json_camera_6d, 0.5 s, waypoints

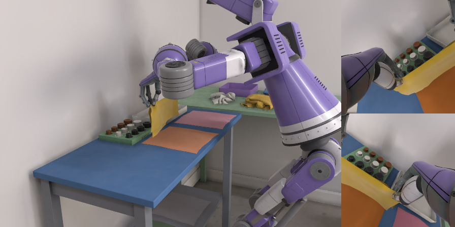R 10 -91 1445, 2 96 28, -92 -9 39, 1, tips 16 38 123, 21 53 126, 4 55 125, -12 49 122. L -73 -42 1284, 2 96 27, 88 12 -47, 0, tips 15 -43 123, 22 -54 126, 4 -57 124, -12 -51 122. Base. Camera 484, -2 -96 -27
{"right": {"position": [0.010, -0.091, 1.445], "rotation": [-0.403, 0.262, -0.877, -0.915, -0.093, 0.392], "gripper": 0.001, "thumb": [0.016, 0.038, 0.123], "index": [0.021, 0.053, 0.126], "middle": [0.004, 0.055, 0.125], "ring": [-0.012, 0.049, 0.122]}, "left": {"position": [-0.073, -0.042, 1.284], "rotation": [0.483, -0.249, 0.839, 0.875, 0.115, -0.470], "gripper": 0.000, "thumb": [0.015, -0.043, 0.123], "index": [0.022, -0.054, 0.126], "middle": [0.004, -0.057, 0.124], "ring": [-0.012, -0.051, 0.122]}, "base": [0.000, 0.000, 0.000]}

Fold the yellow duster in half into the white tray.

{"right": {"position": [0.010, -0.091, 1.445], "rotation": [-0.402, 0.262, -0.877, -0.915, -0.093, 0.392], "gripper": 0.000, "thumb": [0.016, 0.050, 0.119], "index": [0.021, 0.045, 0.122], "middle": [0.004, 0.052, 0.124], "ring": [-0.012, 0.050, 0.122]}, "left": {"position": [-0.074, -0.042, 1.284], "rotation": [0.483, -0.249, 0.839, 0.875, 0.115, -0.469], "gripper": 0.000, "thumb": [0.016, -0.052, 0.119], "index": [0.021, -0.044, 0.122], "middle": [0.004, -0.057, 0.124], "ring": [-0.012, -0.051, 0.122]}, "base": [0.005, -0.073, -0.002]}
